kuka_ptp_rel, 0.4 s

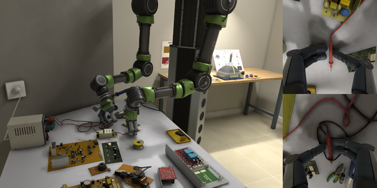R joints 5 -5 95 40 -90 90, 429 -178 2, -1 0 -100, -7 -100 0, 17, tips 0 -18 129, 12 16 130, -12 16 131. L joints -26 5 84 40 -92 86, 415 -21 2, 0 0 -100, -51 -86 0, 11, tips 0 15 128, 12 -14 129, -12 -14 129. Torso joints 649. Base. Camera 1146 644 543, -73 -60 -31, -64 77 2

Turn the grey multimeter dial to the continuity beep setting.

R: PTP_REL {A1 -0.02, A2 -0.31, A3 2.72, A4 0.04, A5 -1.82, A6 1.56}
R: GRIP(16.1)
L: PTP_REL {A1 -0.02, A2 -0.28, A3 2.79, A4 0.08, A5 -1.92, A6 1.62}
L: GRIP(13.5)
L: SET_middle({middle_x 0.0, middle_y -0.8, middle_z 1.2})
